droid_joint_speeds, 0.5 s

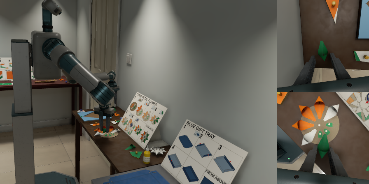R joints 46 58 -89 130 -135 72 35, 382 -258 63, 9 8 -99, 67 -74 0, 35. L joints 33 31 -33 85 39 -95 126, 638 322 58, 9 2 -100, -98 -19 -9, 47. Torso joints 833. Camera -122 -1799 758, 42 87 -25, 91 -41 7

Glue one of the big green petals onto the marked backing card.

[-0.03, -0.02, -0.02, -0.03, -0.03, -0.04, -0.12, 0.76, 0.00, 0.00, 0.00, 0.00, 0.00, 0.00, 0.00, 0.63, 0.000]
